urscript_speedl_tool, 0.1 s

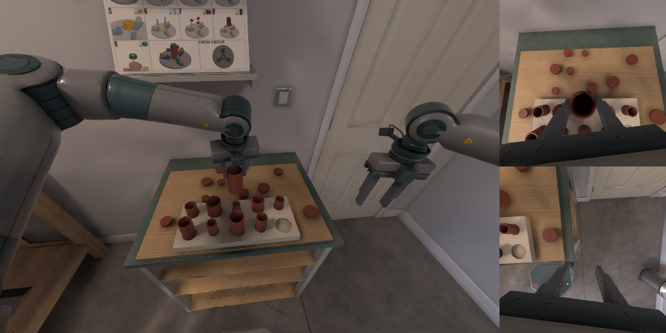R 377 411 329, 0 100 0, 99 0 -10, 62. L -54 391 436, -8 94 34, 97 1 23, 57. Base. Camera 594, 0 64 77, 100 0 0

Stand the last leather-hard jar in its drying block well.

speedl(in_tool([0.000, 0.000, 0.000, 0.00, 0.00, 0.00]), a=5) # right
rq_move(132) # right
speedl(in_tool([-0.142, 0.172, -0.081, 0.00, 0.00, 0.00]), a=5) # left
rq_move(145) # left
set_base([0.000, 0.000, 0.00])
